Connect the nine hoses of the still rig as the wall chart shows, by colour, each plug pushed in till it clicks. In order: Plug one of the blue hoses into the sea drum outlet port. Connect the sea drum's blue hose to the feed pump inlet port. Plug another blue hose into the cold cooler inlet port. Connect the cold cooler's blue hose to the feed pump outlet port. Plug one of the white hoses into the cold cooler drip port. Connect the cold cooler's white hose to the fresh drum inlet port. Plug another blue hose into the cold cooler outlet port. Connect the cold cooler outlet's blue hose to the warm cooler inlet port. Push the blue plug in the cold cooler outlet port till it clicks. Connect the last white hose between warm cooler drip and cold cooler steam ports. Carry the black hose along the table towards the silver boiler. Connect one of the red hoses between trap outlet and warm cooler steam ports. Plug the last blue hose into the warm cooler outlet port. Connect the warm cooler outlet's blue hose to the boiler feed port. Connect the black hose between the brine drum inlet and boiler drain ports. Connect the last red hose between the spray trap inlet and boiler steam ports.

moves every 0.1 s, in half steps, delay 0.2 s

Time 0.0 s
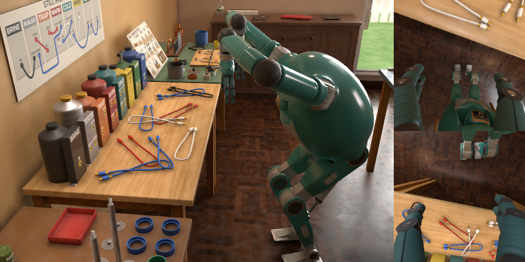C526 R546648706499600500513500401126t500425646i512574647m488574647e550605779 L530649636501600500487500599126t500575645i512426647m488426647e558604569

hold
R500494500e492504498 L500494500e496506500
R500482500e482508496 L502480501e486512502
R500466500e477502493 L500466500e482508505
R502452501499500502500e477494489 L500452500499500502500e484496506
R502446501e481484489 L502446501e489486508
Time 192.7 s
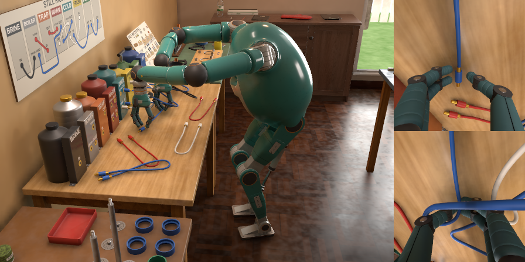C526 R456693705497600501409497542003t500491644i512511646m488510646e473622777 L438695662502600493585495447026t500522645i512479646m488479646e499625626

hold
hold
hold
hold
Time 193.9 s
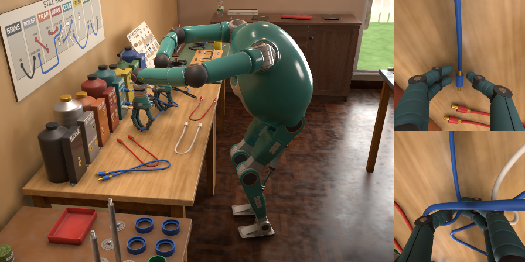C526 R456693705497600501409497542003t500491644i512511646m488510646e474622777 L438697662501600494585495447025t500522645i512480646m488479646e499625626

hold
L500502500t500496500i500505500m500504500
L500504500
Lt500496500i500505500m500504500
Lt500496500i500505500m500504500
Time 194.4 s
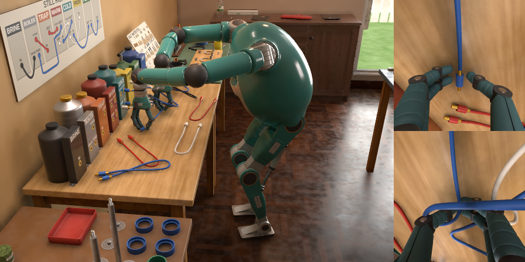C526 R456693705497600501409497542003t500491644i512511646m488510646e474622777 L438697662501600494585496447023t500521645i512481647m488481646e499625626

Lt500496500i500505500m500504500
Lt500496500i500505500m500504500
Lt500496500i500505500m500504500
Lt500501500i500505500m500499500
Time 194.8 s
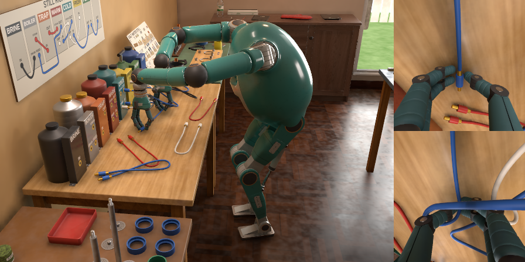C526 R456693705497600501409497542003t500491644i512511646m488510646e474622777 L438697662501600494585496447014t500516645i512486647m488485646e499625626

Li500505500m500499500
Lt500493497i500505498m500506498
Lt500484494i500509496m500512496
Lt500479491i500513494m500516494
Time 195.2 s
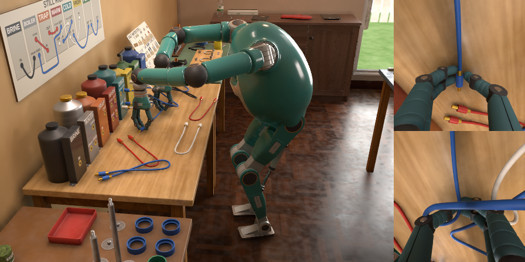C526 R456693705497600501409497542003t500491644i512511646m488510646e474622777 L438697662501600494585496447012t500517646i512490647m488485647e499625626

L501502498i500513494
hold
hold
R499500502t500510495i500491497m500492497
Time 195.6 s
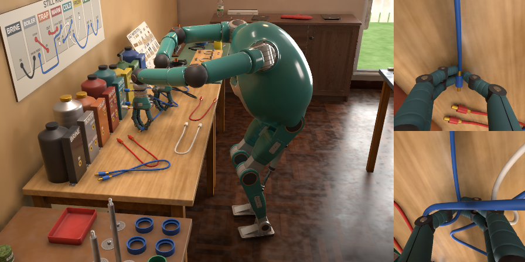C526 R456693705497600501409497542003t500491644i512511646m488510646e474622777 L438697662501600494585495447008t500514645i512490646m488487646e499625626

R496498503t500503498i500497499m500498499
R496498505t500494500i500504500m500505500
R495496506t500491501i500506500m500508501
R494484508t500490501i500507500m500509501
R491470509t500492502i500504501m500508502
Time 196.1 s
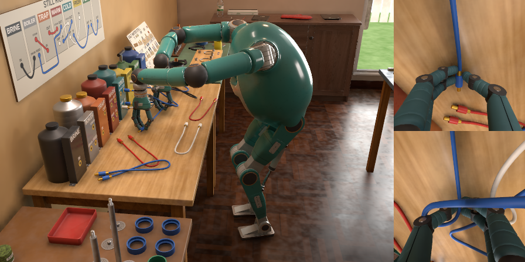C526 R456692706497600501409497542009t500486644i512514646m488512645e473622777 L438697662501600494585495447008t500514645i512490646m488487646e499625626

R492454507t500497501m500506501
R495442506t500500501m500505501
R499438506t500502500
R505438509m500502500
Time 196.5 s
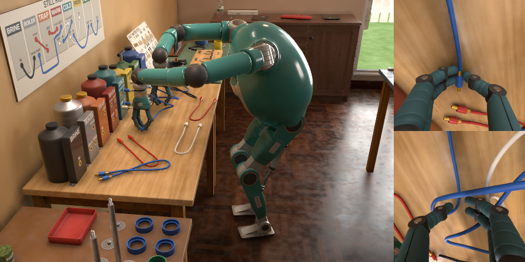C526 R454684708497600501409497542022t500480646i512518647m488519647e473618779 L438697662501600494585495447008t500514645i512490646m488487646e499625626

R508438511m500501500e502462510
R510444512m500498500e503462512
R507458508m500497500
R506474505
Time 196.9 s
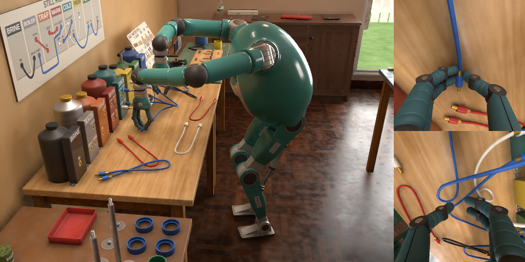C526 R456669710497600501410497542021t500481646i512518647m488521647e474609783 L438697662501600494585495447008t500514645i512490646m488487646e499625626

R504486502
R502494501
hold
hold
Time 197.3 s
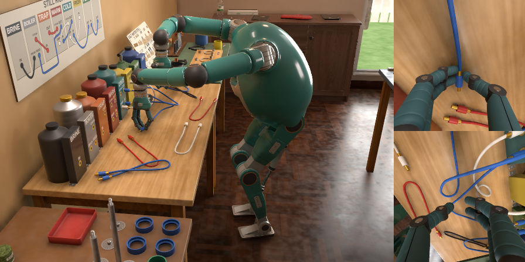C526 R457665711497600501409497542020t500481646i512518647m488518647e474607783 L438697662501600494585495447008t500514645i512490646m488487646e499625626

hold
R503494504500492500500 L500484500t500477488i500517492m500519492
R508482511500482500500 L500466500500504500500t500475487i500518491m500520491
R518464522500468500500 L499450502500522500500
R528452534500454500500 L496446505500540500500i500519491
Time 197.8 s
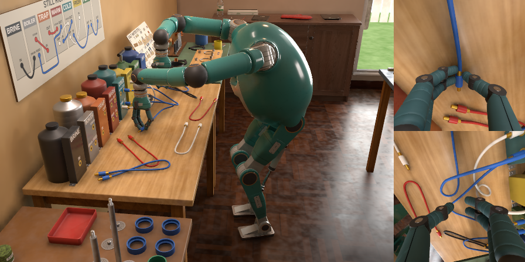C526 R457664711497600501408497538020t500481646i512518647m488518647e474606785 L438695662501600494584495447008t500513645i512490646m488487646e499623625

R535442546500440500500 L486454511501554503500
R538440554501432498500 L477472515502560501500
R542444560501428498500e515474561 L472484517502564501500e488492521
R544450564501426498500e518476564 L469492518502564501500e486494524
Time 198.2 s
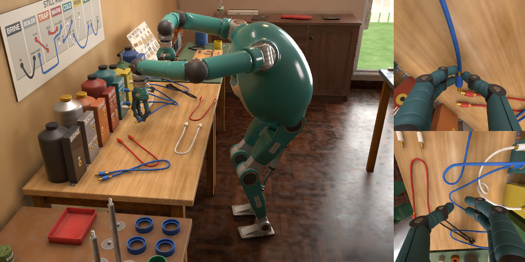C526 R464653720497600500400497501020t500481646i512518647m488518647e476601795 L436685663498600494563496422007t500513645i512490646m488487646e498619626

R545454567501424498500 L469494518502564501500e485500526
R544460568501426498500 L468498520502562501500e487504527
R544462570503426499500 L467498517501556503500
R545464571503426499500 L471502515502546501500
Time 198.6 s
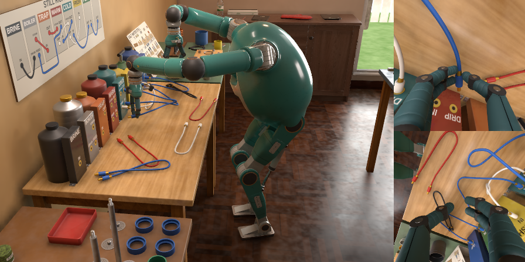C526 R474642734498600499416498446020t500481646i512518647m488518647e480597810 L429683667496600497519498402007t500513645i512490646m488487646e495619632

R546464569501426498500 L476506508502534501500
R544464568501426498500e536484558 L482508505500522500500
R542466565503430499500e544472560 L490506502500510500500
R540468560503436499500 L497502501
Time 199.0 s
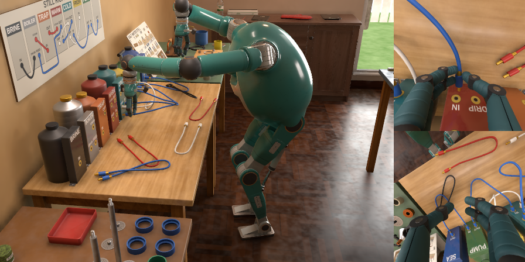C526 R484634750499600499457499409020t500481646i512518647m488518647e487595824 L423684670495600500488500401007t500513645i512490646m488487646e493621637

R533476547503450499500
R521484535501464498500
R514488522500476500500 L498502499500502500500
R508492515500484500500
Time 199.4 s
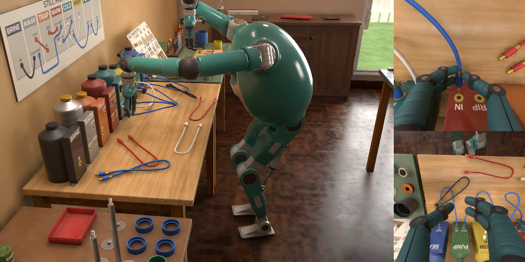C526 R492627762499600500500500400020t500481646i512518647m488518647e494593833 L422684671495600501485500401007t500513645i512490646m488487646e492621638

R505496509
R501500503501496498500
R500500500
hold
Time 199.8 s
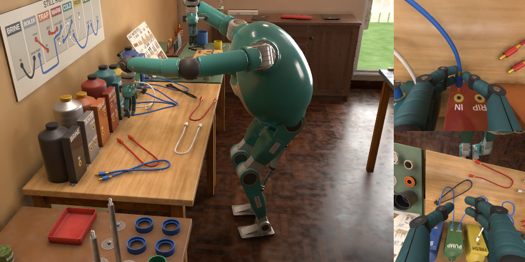C526 R493626765499600499510499401020t500481646i512518647m488518647e495593835 L422684671495600501484500401007t500513645i512490646m488487646e492621638

hold
L496498500501500503500
L491496500502500505500
L487498500500500504500
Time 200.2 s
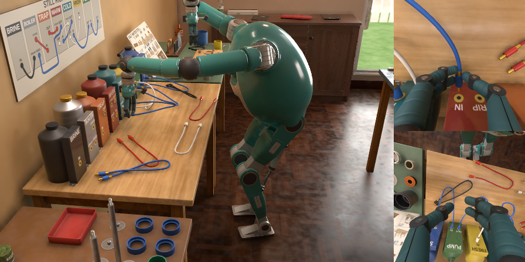C526 R493626765500600500511500401020t500481646i512518647m488518647e495593835 L422684671494600501484500401007t500513645i512490646m488487646e492621638

L484498501500502504500
L483498503
L484500501
L488500503
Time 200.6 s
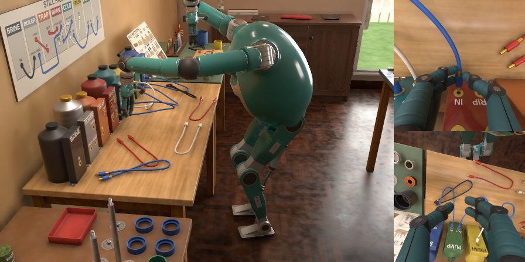C526 R493626765500600500511500401020t500481646i512518647m488518647e495593835 L418684671491600501484500401007t500513645i512490646m488487646e492621639

L490500502
L493500501
hold
hold
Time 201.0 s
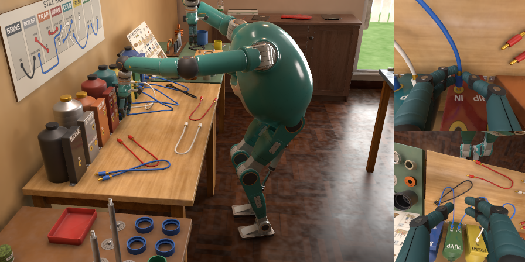C526 R493626765500600500511500401020t500481646i512518647m488518647e495593835 L416684671491600501484500401007t500513645i512490646m488487646e491622642

hold
L494498499500498500500t500472484i500522489m500523489
L488498501t500469481i500525487m500526487
L486498502t500468480i500525486
L486500502501498503500m500527486
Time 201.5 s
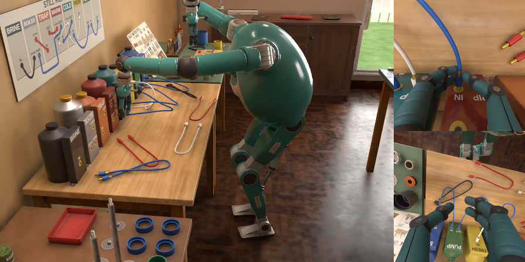C526 R494626765500600500511500401020t500481646i512518647m488518647e495593835 L416684671491600501484500401007t500513645i512490646m488487646e490622643

L486500502
L484498501
L481498502499500502500
L479498503
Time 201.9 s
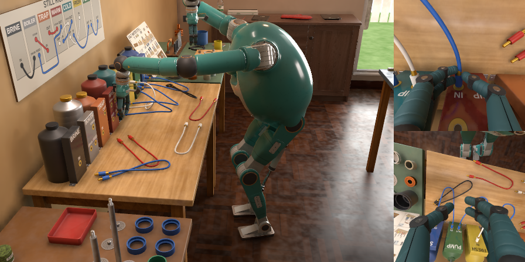C526 R494626765500600500511500401020t500481646i512518647m488518647e495593835 L414684671492600501485500401007t500512645i512490646m488487646e489622647

L479498503
hold
hold
hold
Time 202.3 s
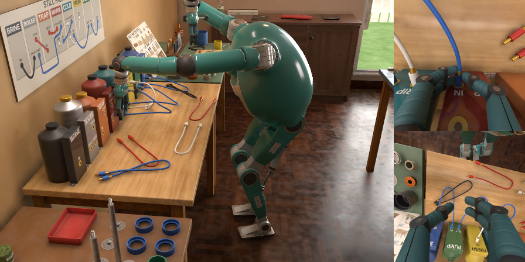C526 R494626765500600500511500401020t500481646i512518647m488518647e495593835 L413684671492600501485500401007t500512645i512490646m488487646e488622650

hold
L493496501t500472483i500523488m500524488
L500496500t500486492i500510494m500512494
Lt500503499i500495499m500497499
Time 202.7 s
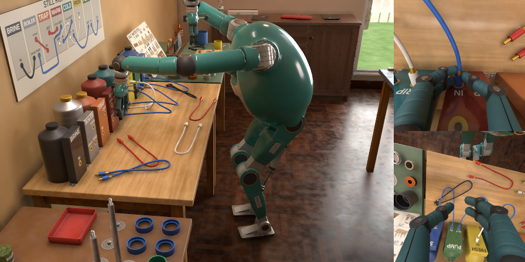C526 R494626765500600500511500401020t500481646i512518647m488518647e495593835 L413684671492600501485500401007t500512645i512490646m488487646e489622649

Lt500510501i500489500m500492500
Lt500511502i500488501m500492501
Lt500509502i500491501m500493501
Lt500503501i500497501m500497501
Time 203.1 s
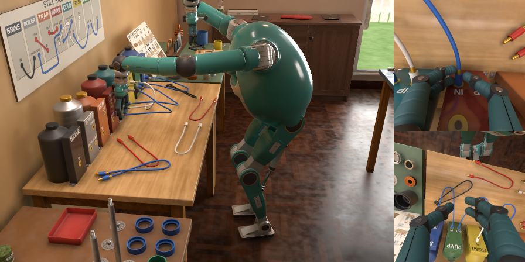C526 R493626765500600500511500401020t500481646i512518647m488518647e495593835 L412683671491600501485500401017t500517644i512484646m488483646e489622648

hold
Li500501500
Lm500501500
L503492499
L505478498
L516470503
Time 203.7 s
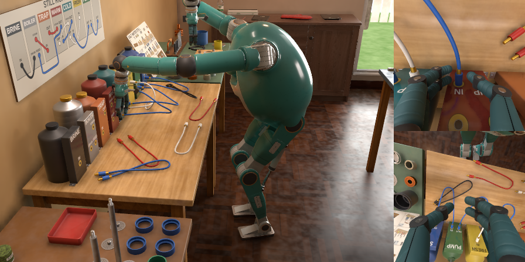C526 R493626765500600500511500401020t500481646i512518647m488518647e495593835 L413683672491600501485500401027t500523646i512479647m488478647e489622647

L534474512
L539468535e510474471
L530452566501498498500
L518436591
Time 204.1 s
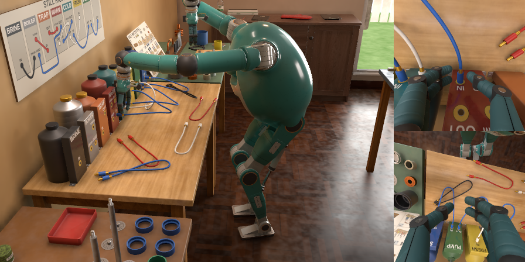C526 R493626765500600500511500401020t500481646i512518647m488518647e495593835 L418677673491600501485499401027t500523646i512479647m488479647e491617641

L512432604
L507440590499500497500
L505452572
L504466551501498498500
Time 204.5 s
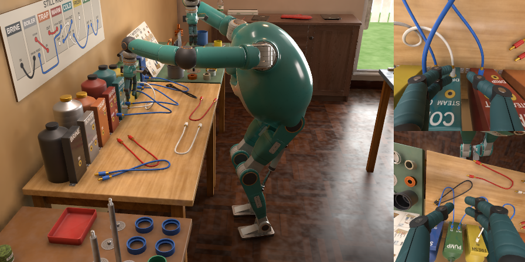C526 R493626765500600500511500401020t500481646i512518647m488518647e495593835 L422664693491600501486500401027t500523646i512479647m488479647e488610653

L501478534
L502488519
L500494509
hold
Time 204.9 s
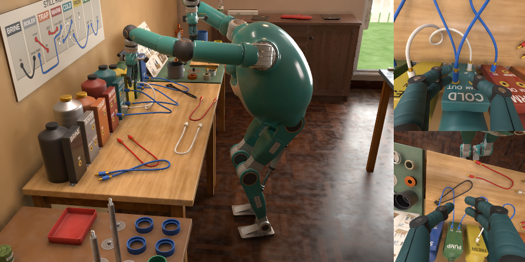C526 R493626765500600500511500401020t500481646i512518647m488518647e495593835 L422657703493600501487500401027t500523646i512479647m488479647e487608660

L500500500
hold
hold
L498502499
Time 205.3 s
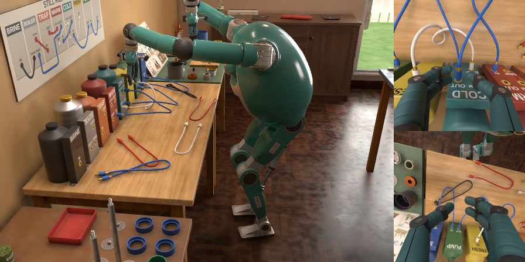C526 R493626765500600500511500401020t500481646i512518647m488518647e495593835 L422656704492600501487500401027t500523646i512479647m488479647e487608661

L493512501
L490524502
L488534503
L486540502
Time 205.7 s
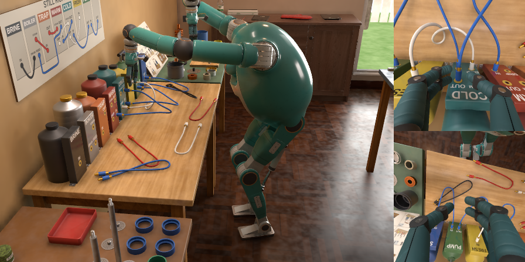C526 R493626765500600500511500401020t500481646i512518647m488518647e495593835 L421659704493600501487500401027t500523646i512479647m488479647e487609662

L488532501e499510511
L493522501
L497510501
L500506500
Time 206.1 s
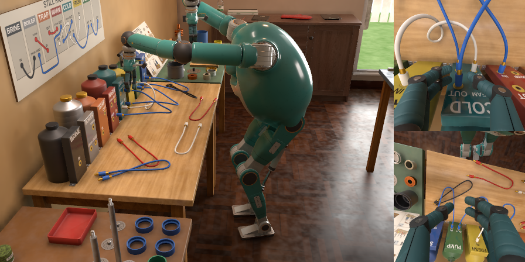C526 R493626765500600500511500401020t500481646i512518647m488518647e495593835 L419666705492600501487500401027t500523646i512479647m488479647e486612665

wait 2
L500500500
hold
Lt500495500i500504500m500505500
Lt500494500i500505500m500506500
Lt500494500i500505500m500506500
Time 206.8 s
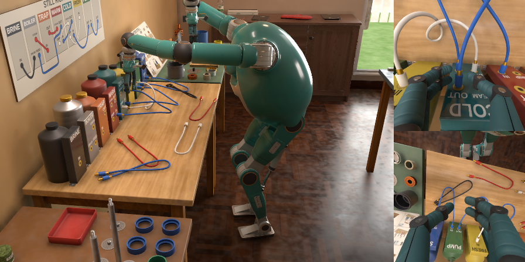C526 R493626765500600500511500401020t500481646i512518647m488518647e495593835 L419667705492600501487500401025t500522646i512479647m488480647e486612665

Lt500494500i500505500m500506500
Lt500494500i500505500m500506500
Lt500494500i500505500m500501500
Lt500499499i500505500m500501499
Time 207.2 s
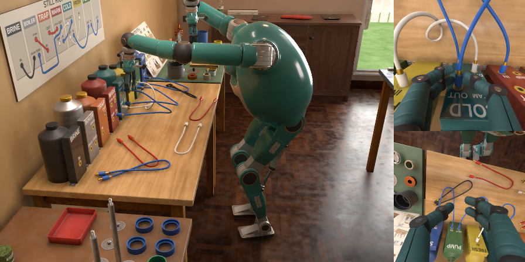C526 R493626765500600500511500401020t500481646i512518647m488518647e495593835 L419667705492600501487500401013t500515646i512485647m488485648e486612665

Li500505500
Li500506500
Lt500484494i500509496m500512496
Lt500472486i500518491m500521491
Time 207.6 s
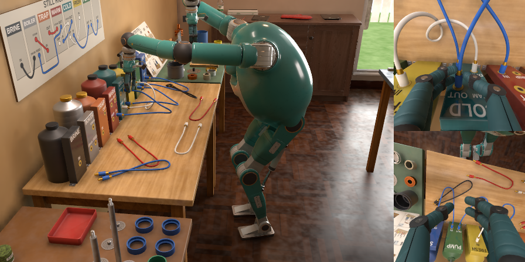C526 R493626765500600500511500401020t500481646i512518647m488518647e495593835 L419667705492600501487500401011t500515646i512490647m488485647e486612665

Lt500463477i500525485m500528486
hold
Lt500466478
hold
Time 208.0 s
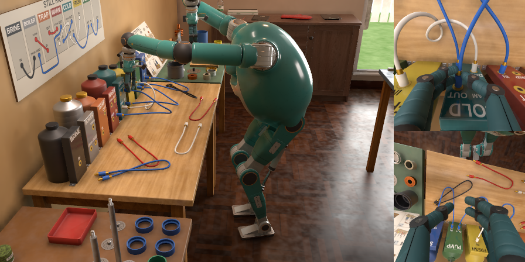C526 R493626765500600500511500401020t500481646i512518647m488518647e495593835 L419667704492600501487500401006t500511645i512490647m488486647e486612665

hold
Lt500470481i500522487m500525487
Lt500484491i500511494m500514494
Lt500501499i500497499m500501499
Lt500507500i500492500m500496500
Lt500508501i500492500m500495500
Lt500507501i500493501
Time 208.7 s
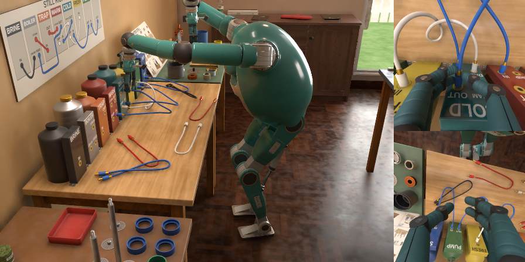C526 R493626765500600500511500401020t500481646i512518647m488518647e495593835 L419667705492600501487500401011t500514645i512488646m488485647e486612665

Lt500503500i500497500m500498500
hold
Lt500499500
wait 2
L500504500
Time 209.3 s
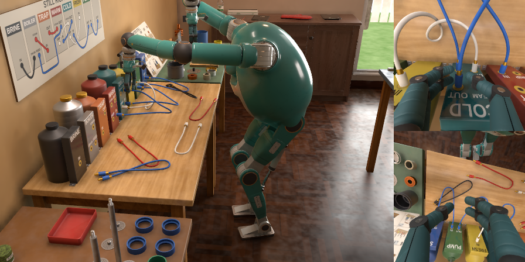C526 R493626765500600500511500401020t500481646i512518647m488518647e495593835 L419667705492600501487500401021t500519645i512482646m488482647e486612665

L500506500
L500506500
hold
hold
hold
